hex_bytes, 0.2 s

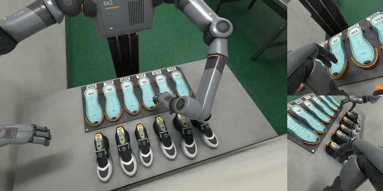R -410 562 130, -14 99 -3, 97 14 20, 73, tips 17 2 123, 28 91 125, 6 91 125, -17 91 121. L 121 673 318, 0 100 1, 56 1 -83, 72, tips 17 -3 124, 28 -91 125, 6 -91 124, -17 -91 121. Base. Camera 796, 1 87 49, 100 -1 0

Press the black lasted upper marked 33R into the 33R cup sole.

8008008008008008003E180080080080080080080080080080080080071F90B7AA7EC7CE44E3D17FC810800800800800800800800800800800800800800
